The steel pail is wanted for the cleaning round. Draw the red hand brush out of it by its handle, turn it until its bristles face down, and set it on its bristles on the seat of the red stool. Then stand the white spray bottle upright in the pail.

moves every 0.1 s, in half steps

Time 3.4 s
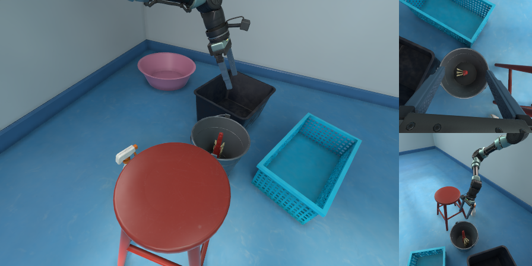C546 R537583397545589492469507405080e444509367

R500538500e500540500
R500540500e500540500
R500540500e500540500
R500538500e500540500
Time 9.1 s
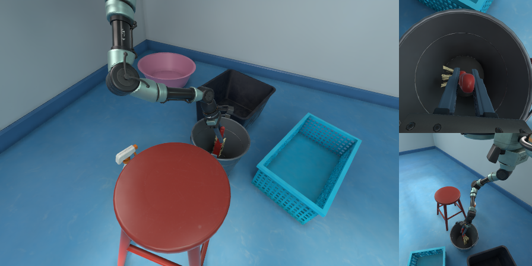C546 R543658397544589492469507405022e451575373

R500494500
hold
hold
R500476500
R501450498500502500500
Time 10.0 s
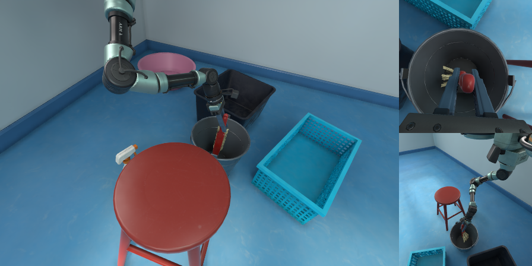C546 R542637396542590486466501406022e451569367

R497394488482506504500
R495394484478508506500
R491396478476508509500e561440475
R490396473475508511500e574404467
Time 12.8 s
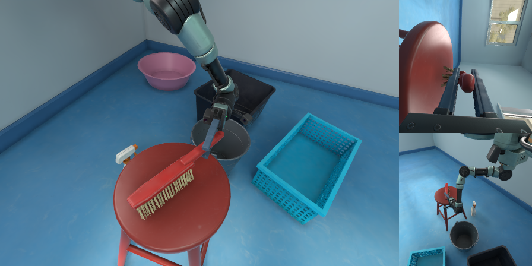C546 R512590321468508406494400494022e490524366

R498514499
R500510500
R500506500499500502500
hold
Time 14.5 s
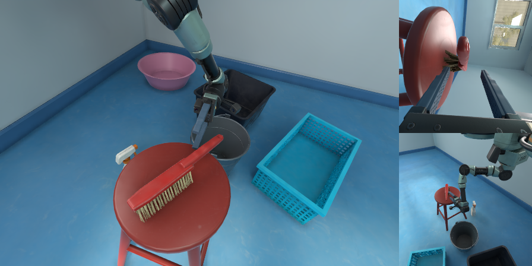C546 R504589333472514405496401487061e488521365

R450484555525488503500
R450492545528486506500
R454502536531486508503
R457512528531486508500
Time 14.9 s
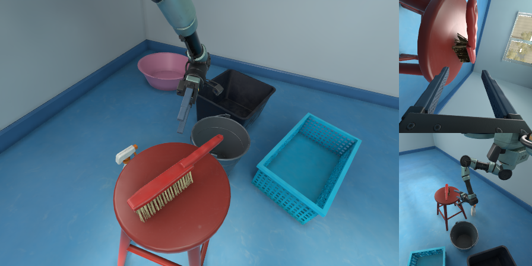C546 R494588342482534408504406465064e481509362

R460522528531486508500
R461536533530484510500
R463548537530484510500
R462562539531484512500
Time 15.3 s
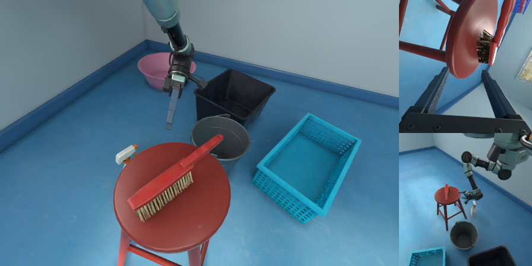C546 R485597349489553416516418446064e473505359

R462572539531484512503e469528485
R460576538529484514500e439554472
R456576537529484514500e400576467
R453572530529484514500e367582475
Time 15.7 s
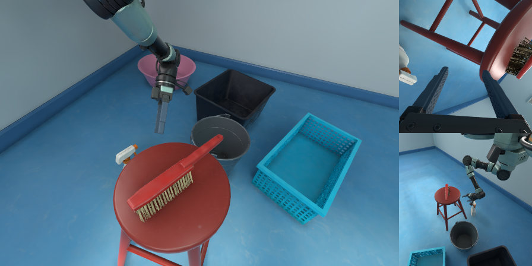C546 R475614358492570429532434432067e460516353

R449564522528484516500
R447550515528484516500e351546510
R445538511527484517503e352532523
R445528511526484519500e385508528
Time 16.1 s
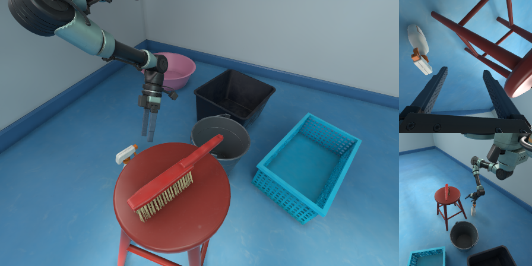C546 R463624361490582444548455425070e428527354

R445524511526482519500e420490528
R448520514526482519500e439484525
R451518519525484521500e457486518
R453520520523484522500e463504520
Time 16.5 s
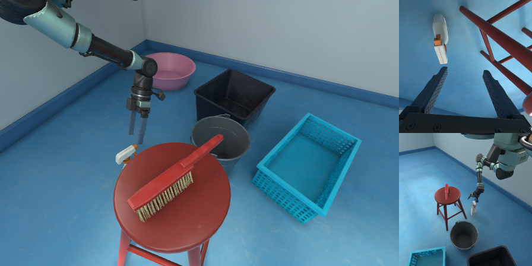C546 R452629364483589458563478426070e414525359

R453528520523484522503e459522525
R458540516520486520500e458546531
R463548513515488516500e456560537
R472544507511492513500e462562539
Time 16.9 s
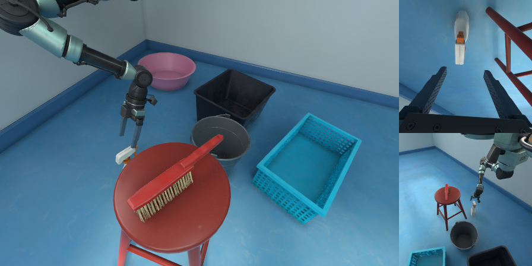C546 R443638368473591469572497431073e404534366

R483536503507496508500e472552534
R492520501e483530523
R497506500
hold
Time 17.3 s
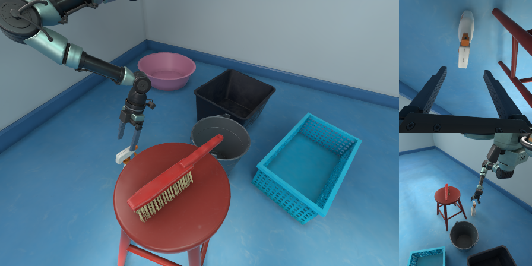C546 R442642368472591470573500432073e400541371

hold
R498518499500500500493e487528521
R494538498499500502487e471556546
R491552496e468574568
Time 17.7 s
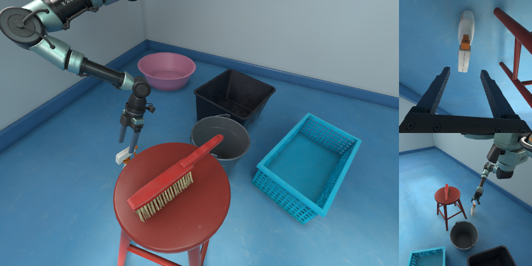C546 R441647367471591470573501432060e397547376

R489560492e471576580
R488558489e482564571
R489550487501500498500e496540539
R491536488e503518512
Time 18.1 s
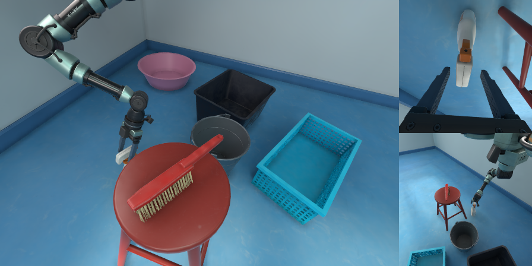C546 R438660365471591470573501431060e393561389

R494522491e503508502
R498512496
hold
hold
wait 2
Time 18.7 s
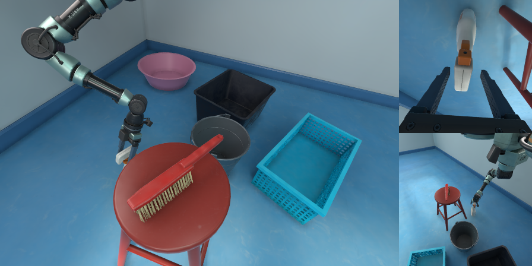C546 R438662364472591470573501432060e393562390

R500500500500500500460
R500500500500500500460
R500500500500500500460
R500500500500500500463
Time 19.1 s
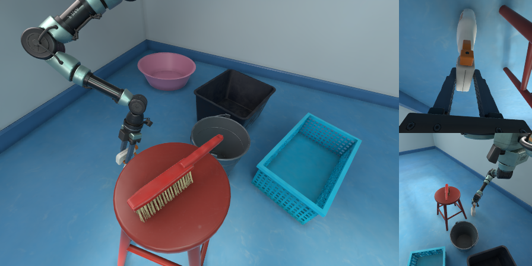C546 R438662364472591470573501432024e393562390

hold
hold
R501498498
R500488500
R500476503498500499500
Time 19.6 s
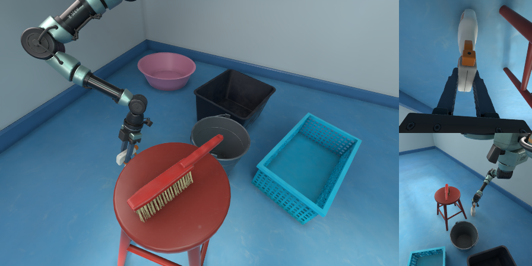C546 R438661364472591471573501432024e393561389

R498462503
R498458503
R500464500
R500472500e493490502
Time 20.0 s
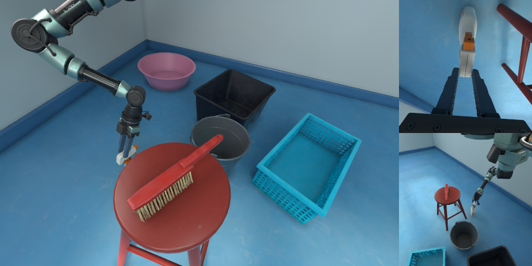C546 R437653364472591470573500432025e391556389

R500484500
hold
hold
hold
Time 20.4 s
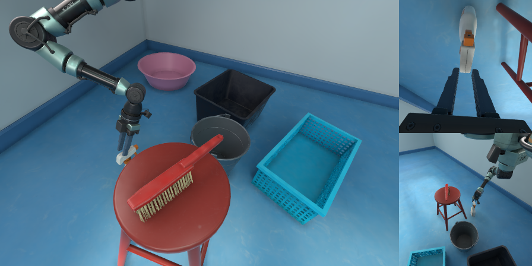C546 R437651364472591470573500431025e390556389

hold
R500498500499500502535
hold
R502502501
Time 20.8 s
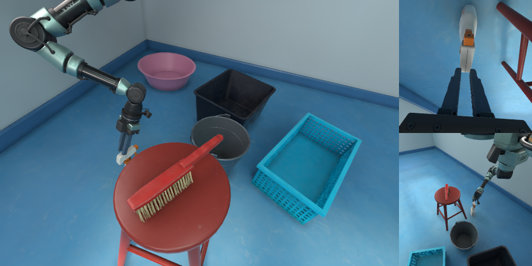C546 R437650364471591469573500432023e390556389

R500506500
R500512500
R500520500
R501528498
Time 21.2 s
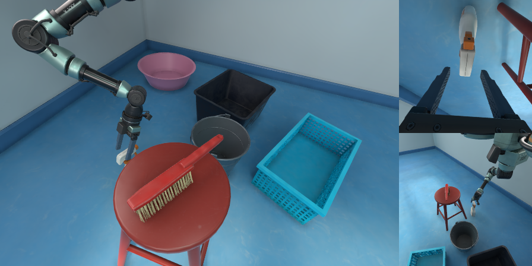C546 R437654364471591470573500431059e391557389

R501534498
R501534498e508516503
R502530497e508518506
R502522497501500498500
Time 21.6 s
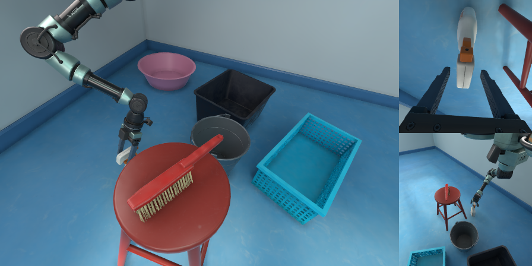C546 R438661364471591470573500431059e393561389

R501514498
hold
hold
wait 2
R500500500502500501460
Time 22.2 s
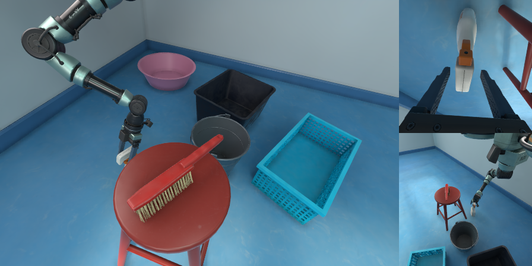C546 R438662364472591470573500432059e394562389

R500500500502500501460
R500500500500500500460
R500500500500500500461
hold
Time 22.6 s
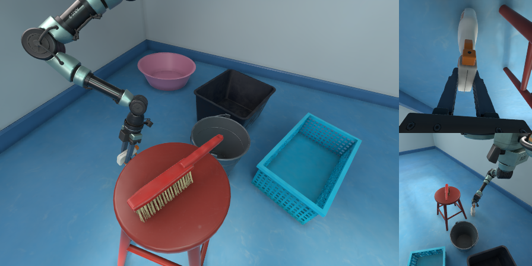C546 R438662363471591471573501431024e394562389

hold
hold
R500492500498500499500
R499478502
R499462502
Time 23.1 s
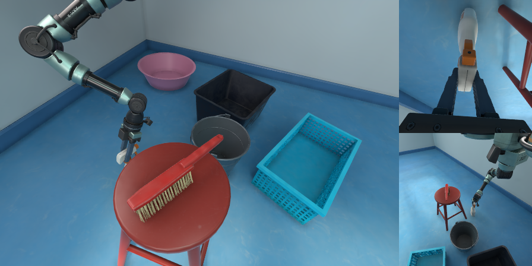C546 R438659364472591470573500432024e393560389

R500454500
R501454498e487480501
R500462500
R500478500
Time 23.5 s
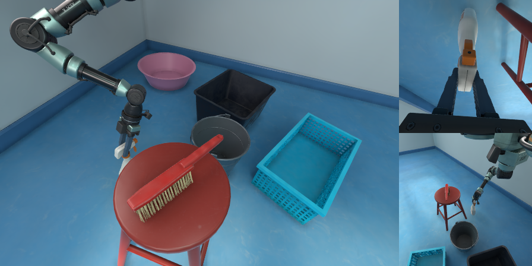C546 R438651364472591470573500432024e391556388

hold
hold
R510476503500492500500
R522454504500486500500
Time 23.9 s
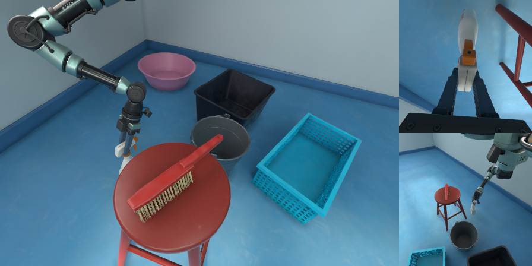C546 R439648364473591469576500434024e390555388

R540440507500480500500e505484484
R557432510498476499500
R573432512498474499500
R583434512498474499500
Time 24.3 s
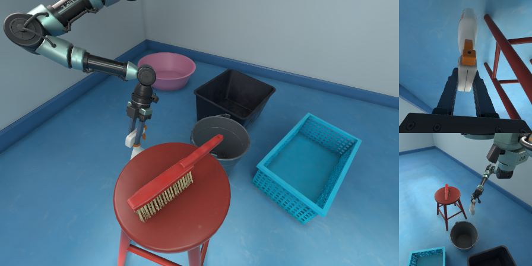C546 R453634366478591464586501449024e394552381

R588440512500474500500e564494433
R591442507500472497500e584466416
R589438501498472499500e593448414
R587432497498472499500e590440427
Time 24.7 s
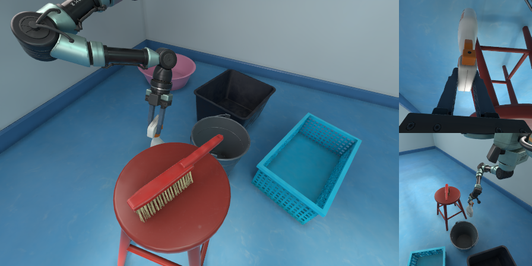C546 R472621368486591461595501468024e412546365

R580428492498472499500e579440446
R578424488497470498500
R571418488497470498500
R567414490498470499500
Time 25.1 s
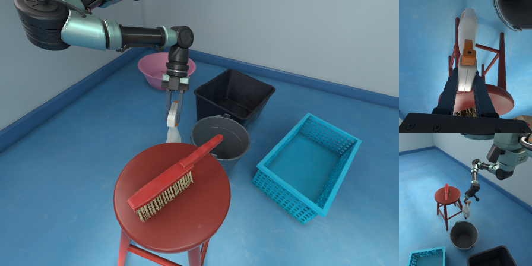C546 R489604366495591460600501491024e426534356

R564416500498470499500e546442484
R565420516497472498500e557434483
R568432535497472498500
R571448549498470499500e584454494
